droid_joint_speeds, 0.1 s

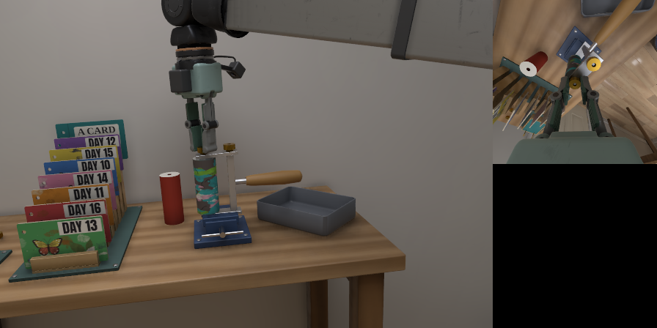R joints -44 100 242 231 0 -101 -86, 706 640 175, 0 0 -100, -76 -64 0, 20. Torso joints 542. Camera 10 642 299, 97 -11 -24, -12 -99 -6

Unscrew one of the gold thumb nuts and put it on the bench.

[0.00, 0.00, -0.001, 0.000, 0.00, 0.01, -2.09, 1.00, 0.000]
